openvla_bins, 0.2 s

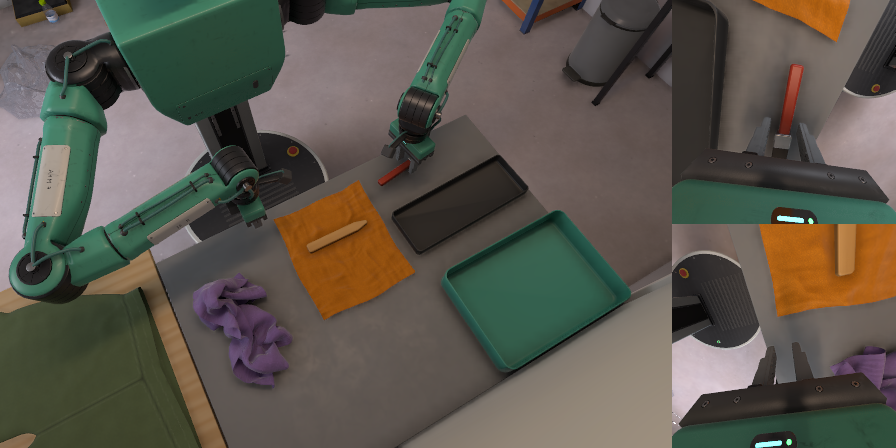R -190 -15 1050, 1 42 91, 44 81 -39, 24. L 179 -158 1145, 2 42 91, -60 -72 35, 39. Base. Camera 1767, -2 -42 -91

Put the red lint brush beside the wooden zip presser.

128 128 128 128 128 128 56 125 134 137 128 127 126 90 128 128 128
